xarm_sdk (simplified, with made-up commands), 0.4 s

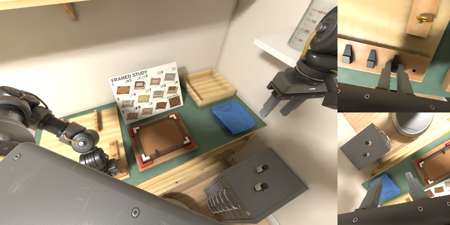R 450 -170 462, 0 0 -100, -42 91 0, 50. L 199 356 33, 0 0 -100, 65 -76 0, 13. Base. Head 20 52. Camera 121 26 768, 58 21 -79, 34 -94 0
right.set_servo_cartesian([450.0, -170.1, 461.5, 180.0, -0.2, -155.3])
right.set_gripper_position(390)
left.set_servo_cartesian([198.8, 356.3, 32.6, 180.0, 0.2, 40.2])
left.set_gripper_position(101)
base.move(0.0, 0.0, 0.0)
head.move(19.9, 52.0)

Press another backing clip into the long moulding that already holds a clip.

right.set_servo_cartesian([450.1, -170.3, 461.5, 180.0, -0.2, -155.3])
left.set_servo_cartesian([203.6, 350.7, 59.8, 179.9, 0.1, 40.2])
left.set_gripper_position(0)
